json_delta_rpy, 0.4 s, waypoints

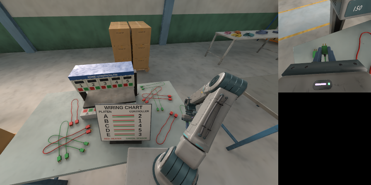R 305 -226 60, -76 10 -65, 13 99 0, 19. Base. Camera 5 151 765, 71 1 -70, 1 -100 0

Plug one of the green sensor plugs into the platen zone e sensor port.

{"arm": {"position": {"x": 79.6, "y": 95.5, "z": 22.1}, "rotation": {"roll": -23.2, "pitch": -9.5, "yaw": -1.7}, "grip": 0.00}}
